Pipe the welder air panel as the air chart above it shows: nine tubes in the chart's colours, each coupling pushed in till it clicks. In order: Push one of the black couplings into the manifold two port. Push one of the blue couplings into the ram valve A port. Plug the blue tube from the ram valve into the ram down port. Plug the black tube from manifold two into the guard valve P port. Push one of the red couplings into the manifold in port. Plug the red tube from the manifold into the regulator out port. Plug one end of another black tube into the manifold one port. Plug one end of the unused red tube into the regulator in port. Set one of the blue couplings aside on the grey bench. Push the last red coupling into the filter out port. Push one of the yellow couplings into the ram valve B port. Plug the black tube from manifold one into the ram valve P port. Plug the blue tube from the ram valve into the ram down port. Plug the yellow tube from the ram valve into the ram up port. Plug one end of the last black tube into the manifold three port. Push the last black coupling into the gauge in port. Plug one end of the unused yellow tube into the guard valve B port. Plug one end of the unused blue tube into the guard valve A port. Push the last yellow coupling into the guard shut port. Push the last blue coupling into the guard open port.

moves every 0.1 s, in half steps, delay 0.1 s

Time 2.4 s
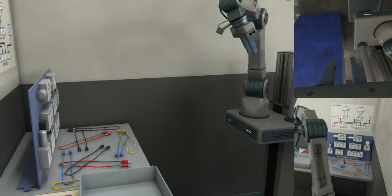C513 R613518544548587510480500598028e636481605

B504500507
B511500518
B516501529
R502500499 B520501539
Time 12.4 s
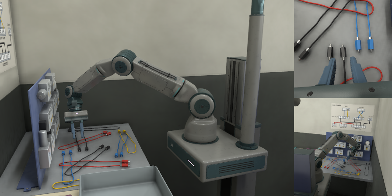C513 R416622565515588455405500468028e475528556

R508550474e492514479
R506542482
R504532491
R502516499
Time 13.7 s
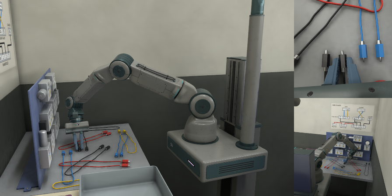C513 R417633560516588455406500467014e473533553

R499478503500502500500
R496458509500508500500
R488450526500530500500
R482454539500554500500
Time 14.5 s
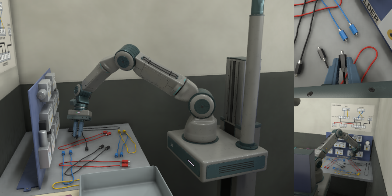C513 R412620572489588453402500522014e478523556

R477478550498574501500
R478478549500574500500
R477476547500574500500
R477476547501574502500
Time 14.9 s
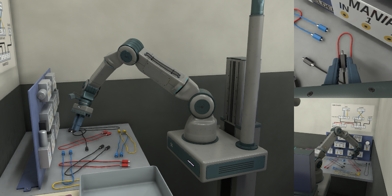C513 R407615582466587465429500570014e483517555

R476478548499572503500
R472484543498568501500e499494468
R465496527500546500500
R459510506503522501500
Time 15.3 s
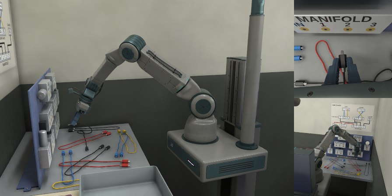C513 R402611591452586485472501596014e485513551

R473512498500508500500
hold
hold
hold
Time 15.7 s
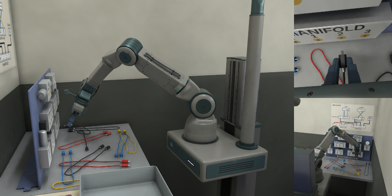C513 R397612591451586489478501598014e482516548

R485498498502500499500
R471496495
R466500490
R471500492
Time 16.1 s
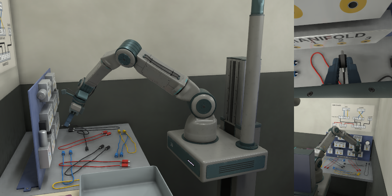C513 R393612591452587489478500598014e480518548

R475500494
R476498496
R474500492
R471500492
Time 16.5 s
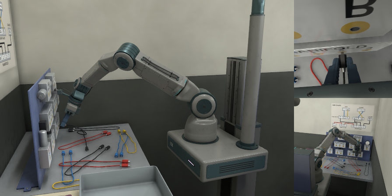C513 R389612590453588489478500598014e478521547

R472500493
hold
R490500495
R498500497
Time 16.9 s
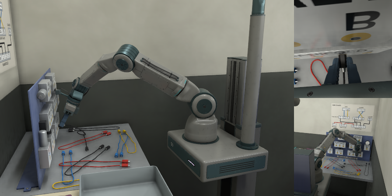C513 R388612590453588489478500598014e477523547

R502500499
R504500500
R504500500
hold
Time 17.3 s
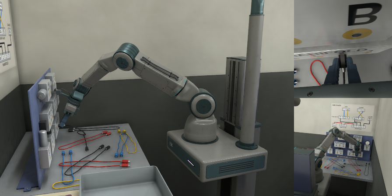C513 R388612590451587490478499598014e478521547

hold
R503500498499498498514
hold
hold
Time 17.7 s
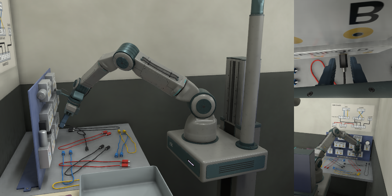C513 R388612589452587489478500597028e478521548

R501500502500500500500
R509486504
R521464504
R535454485500512500500e531454467
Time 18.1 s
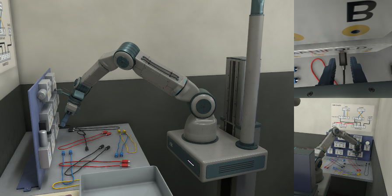C513 R390610590452587489478500598028e479520548

R549464453500530500500e545442432
R553484422501544502500e551444407
R555498410501552502500e552456395
R553508406500556500500e549472385
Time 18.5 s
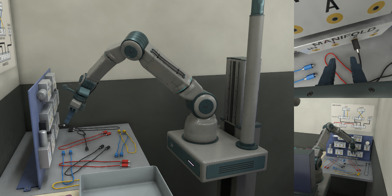C513 R400604579450586501501500600028e487509536

R552512405500556500500e546494373
R552512405501556502500e546518354
R553512404501556502500
R546520411501556502500
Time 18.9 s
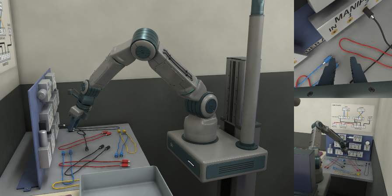C513 R411606559453586521541500591028e497507509

R533538423503552501500
R514554451503540501500
R494556487500520500500
R487542510
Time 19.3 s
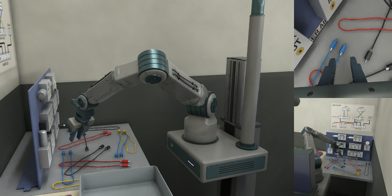C513 R416615545462585536568500573028e504524481

R493520511
hold
hold
hold
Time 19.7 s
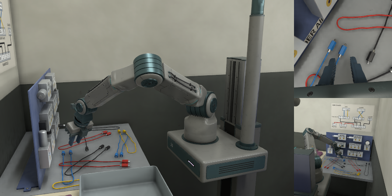C513 R415619547463586535569500573028e500527481

R487520510500500500505e482518504
R477538519499500498500
R473552524498500497500
R476550522
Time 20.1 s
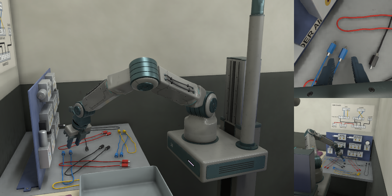C513 R412624550463586535569500573033e497531483

R485542514
R493532507498498501500
R499518503
R499504503500500500500
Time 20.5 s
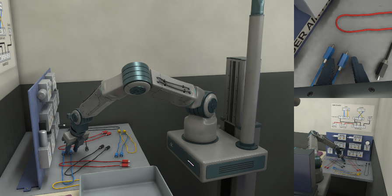C513 R409633552463587534568500573033e490535487

hold
hold
R500500500500500500467
hold
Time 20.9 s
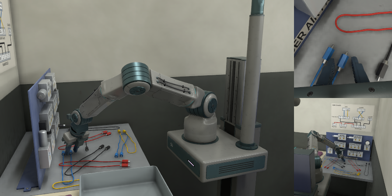C513 R409633552464587534568500573033e490535487

hold
hold
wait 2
R502500499
R505492497
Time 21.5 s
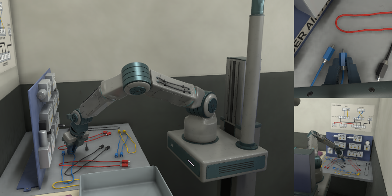C513 R409632552464587534568500573014e490535487

R507482493
R509476492
R509478492
R504486495
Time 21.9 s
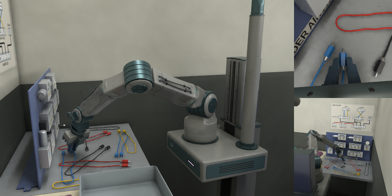C513 R410630551464587534568500573014e492533486

hold
hold
hold
R507480493
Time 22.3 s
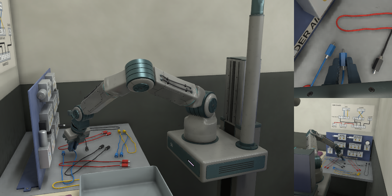C513 R411628550464587534568500573014e493532485

R516460483500496500500e528474488
R519434474500480500500e542440503
R517418471500462500500e549406531
R512408469500448500500
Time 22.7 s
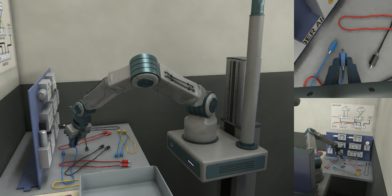C513 R413620547461587532563500577014e498526485

R508406467500438500500
R505406466500432500500
R505406466500430500500
R503408463499430498500
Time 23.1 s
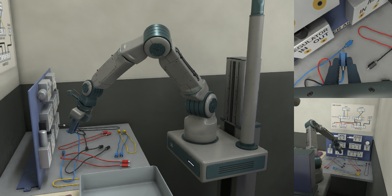C513 R415600540451586513525500597014e510501501

R497416464500436500500e532456563
R480452472500456500500
R469488479500478500500
R475506490
